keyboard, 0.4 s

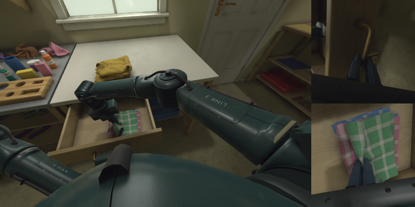R -198 492 320, 21 98 4, 95 -21 23, 5. L -175 506 158, -17 71 68, 17 71 -69, 12. Base. Head -14 48. Camera 1223, 0 75 66, 100 0 0

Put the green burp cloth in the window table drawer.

R> a3 w1 i1 e5 l3 x3 L> x12
